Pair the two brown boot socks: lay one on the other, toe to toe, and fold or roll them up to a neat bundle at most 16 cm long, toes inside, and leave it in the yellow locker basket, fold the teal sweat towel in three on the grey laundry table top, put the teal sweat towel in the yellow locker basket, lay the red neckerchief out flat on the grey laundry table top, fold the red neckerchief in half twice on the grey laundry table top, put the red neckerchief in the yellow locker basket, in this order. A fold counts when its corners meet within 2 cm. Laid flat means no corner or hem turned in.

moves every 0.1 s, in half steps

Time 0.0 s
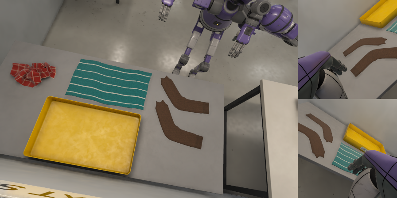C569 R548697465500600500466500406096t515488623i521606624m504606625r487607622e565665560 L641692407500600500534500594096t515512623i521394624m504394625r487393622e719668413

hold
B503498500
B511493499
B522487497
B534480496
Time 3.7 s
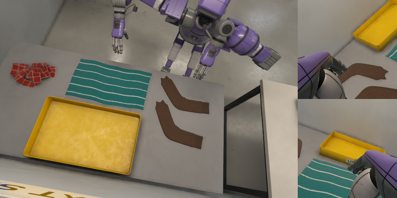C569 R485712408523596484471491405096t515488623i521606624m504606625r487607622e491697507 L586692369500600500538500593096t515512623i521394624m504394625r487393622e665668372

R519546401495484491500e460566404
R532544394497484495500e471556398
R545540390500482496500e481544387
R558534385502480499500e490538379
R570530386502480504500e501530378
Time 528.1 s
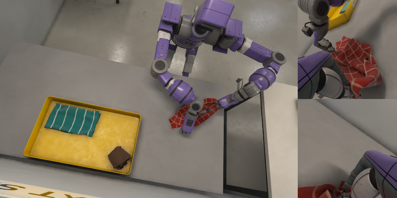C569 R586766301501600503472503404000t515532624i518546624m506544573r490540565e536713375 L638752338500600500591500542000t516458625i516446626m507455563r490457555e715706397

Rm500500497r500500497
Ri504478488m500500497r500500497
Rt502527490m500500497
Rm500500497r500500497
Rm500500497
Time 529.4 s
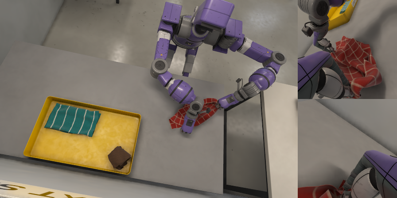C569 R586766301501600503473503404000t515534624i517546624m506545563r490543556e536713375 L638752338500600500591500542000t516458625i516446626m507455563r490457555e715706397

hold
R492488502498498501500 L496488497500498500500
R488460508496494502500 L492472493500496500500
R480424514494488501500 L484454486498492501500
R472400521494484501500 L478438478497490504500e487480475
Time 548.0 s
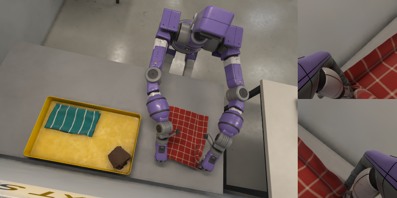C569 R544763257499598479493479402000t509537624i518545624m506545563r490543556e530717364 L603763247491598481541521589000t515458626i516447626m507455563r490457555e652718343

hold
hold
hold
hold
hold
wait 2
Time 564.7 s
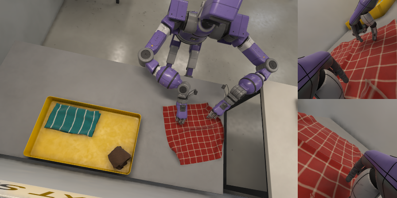C569 R578764317500598483500483402023t515520625i515574625m506543574r490540566e519721397 L630764327483597482568525569025t515481625i515426625m507456574r490460566e714721395

L551502548
L549502549
Rt501497500 L548502550
L549500552
Rt501496500 L544488547
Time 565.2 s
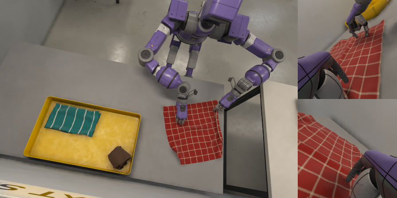C569 R578765317500598483500483402024t515520624i515574625m506543574r490540566e519721397 L643764341483597482568524569024t515480625i515426625m507456574r490460566e725715410

L532466537
L519448524504500498500
L504438512506498495500
L484438499511496490500
L466444486519492484500e469502430
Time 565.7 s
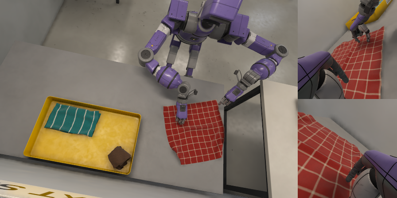C569 R578765317500598482500482402024t515520624i515574625m506543574r490540566e519721397 L645749345488599488568517572025t515481625i515426625m507456574r490460566e728710415

L456450480521490480500
L459456481520490481500
L470468486513492487500
Rt500496500 L486484494506496495500
hold
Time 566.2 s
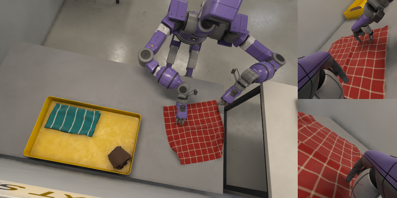C569 R578765317500598483500483402024t515520624i515574625m506543574r490540566e519721397 L638741342500600500564500577025t515481625i515426625m507456574r490460566e717709397

hold
hold
R498486501t501489501i500506500 L500504500t500506500i500495500
R495464503502496499500t501483500i500510500 L500508500t500510500i500490500
R484448513504476500500t500489500e468464516 L505514506500498500500
R471454526507456501500t500498500e450460530 L508518512
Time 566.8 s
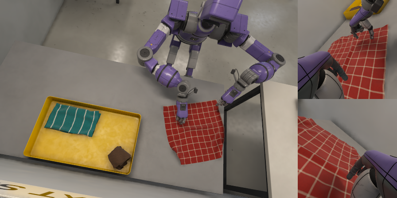C569 R577759318501599484507484401042t516506624i515582626m506543574r490540566e516717399 L638743342500600500564500577037t515489625i515417625m507456575r490460566e718710398

R461466533510446502500t500503500 L510520515500496500500
R459484534510442502500t500504500 L510520515502496499500
R461490533511440504500 L510520515502496499500
R461492533511442504500 L510520515500496500500
R464490534509442504500 L513520516500496500500
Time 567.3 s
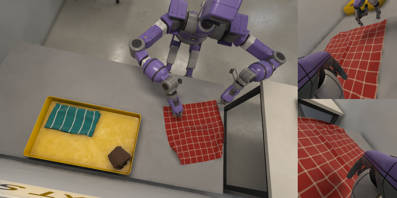C569 R566754327503600495555494417039t515509624i515584625m506543574r490540566e505712408 L641748346500600500561500579039t515491625i515416625m507456575r490460566e721711402

R464492534507444505500 L512518514500496500500
R472494528507454505500 L508514512
R480496519506468504500 L505510509500498500500
R491498509504482503500
hold
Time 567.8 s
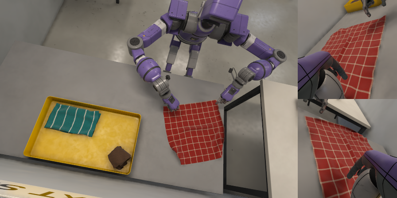C569 R560752334500600500581500441039t515509624i515584625m506543574r490540566e503712409 L643751349500600500559500581039t515491625i515416625m507456575r490460566e723711405

L500500500
hold
R500504500 L499504498
R504520494 L495520489502500499500
R510538488501502502500 L487540479
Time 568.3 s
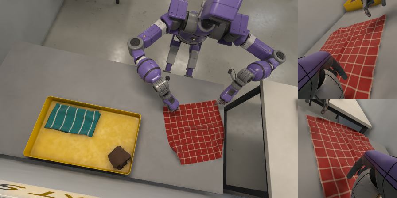C569 R560755333500600500581500442039t515509624i515584625m506543574r490540566e503713409 L642754348500600501559499581039t515491625i515416625m507456575r490460566e722712404

R514556484e515514486 L486560476501500497500
R513562487501502502500 L486568478
R507552492 L491552487
R501530497 L497530495500500500500
R500512500 L500514500
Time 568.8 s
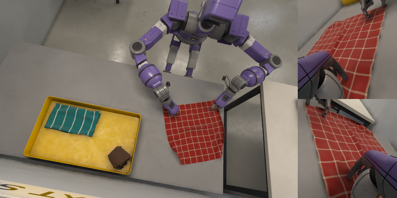C569 R563766330499600501580501441039t515509624i515583625m506543574r490540566e506717407 L640766344501600501559499581039t515491625i515416625m507456575r490460566e719717400

hold
Ri500501500
hold
Rt500502500i500497500 Lt500496500i500503501
Rt500505500i500495500 Lt500494500i500506501
R500510500
Ri500495500 Lt500496500i501504500
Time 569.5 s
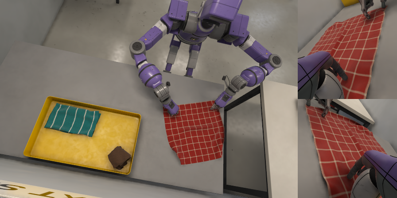C569 R563766330500600500580500441036t515511624i515582625m506543574r490540566e506718407 L639766344500600500559500581034t515486625i514418626m507456575r490460566e719717401

Rt500504500i500495500 Lt500497500
Rt500504500 Lt500497500i501504500
Rt500504500i500495500 Lt500496500i500505500
Rt500504500 Lt500496500
Rt500504500i500495500 Lt500496500
Rt500504500i501495500 Lt501496500i501505500
Rt500504500i501500500 Lt500496500i501506500
Rt500504500 Lt500496500
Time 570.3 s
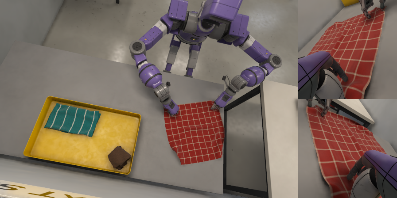C569 R563766330499600500580501441030t515517624i515580625m506543574r490540566e506718407 L640766344501600500559500581025t515479625i514422626m507456575r490460566e719717400

Rt500504500 Lt500496500
Rt500504500 Lt500496500i500506500
Rt500504500 L501508502t500496500
Rt500504500 L501510502t500495500i500506500
Rt500504500 Lt500495500i501507500
Rt500504500 Lt500495500i501507500
